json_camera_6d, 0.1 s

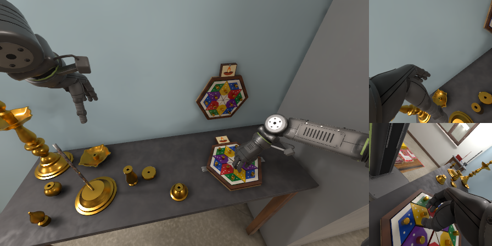R 226 171 576, 0 76 65, -94 22 -26, 22, tips 13 22 104, 20 57 105, 5 57 105, -8 33 55, -18 32 50. L -243 -40 376, 1 76 65, 23 63 -74, 81, tips 13 10 103, 18 -89 104, 3 -90 105, -11 -90 102, -24 -88 86. Base. Camera 554, 0 -76 -65
{"right": {"position": [0.226, 0.171, 0.576], "rotation": [0.339, 0.612, -0.714, -0.941, 0.221, -0.258], "gripper": 0.022, "thumb": [0.013, 0.022, 0.104], "index": [0.020, 0.057, 0.105], "middle": [0.005, 0.057, 0.105], "ring": [-0.008, 0.033, 0.055], "little": [-0.018, 0.032, 0.050]}, "left": {"position": [-0.243, -0.040, 0.376], "rotation": [0.973, -0.153, 0.171, 0.230, 0.629, -0.743], "gripper": 0.081, "thumb": [0.013, 0.010, 0.103], "index": [0.018, -0.089, 0.104], "middle": [0.003, -0.090, 0.105], "ring": [-0.011, -0.090, 0.102], "little": [-0.024, -0.088, 0.086]}, "base": [0.000, 0.000, 0.000]}

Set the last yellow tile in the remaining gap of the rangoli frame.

{"right": {"position": [0.266, 0.133, 0.536], "rotation": [0.058, 0.648, -0.759, -0.998, 0.042, -0.041], "gripper": 0.033, "thumb": [0.013, 0.014, 0.104], "index": [0.020, 0.064, 0.105], "middle": [0.005, 0.064, 0.105], "ring": [-0.008, 0.034, 0.054], "little": [-0.018, 0.032, 0.049]}, "left": {"position": [-0.243, -0.040, 0.375], "rotation": [0.973, -0.153, 0.171, 0.230, 0.629, -0.743], "gripper": 0.081, "thumb": [0.013, 0.010, 0.103], "index": [0.018, -0.089, 0.104], "middle": [0.003, -0.090, 0.105], "ring": [-0.011, -0.090, 0.102], "little": [-0.024, -0.088, 0.086]}, "base": [0.000, 0.000, 0.000]}
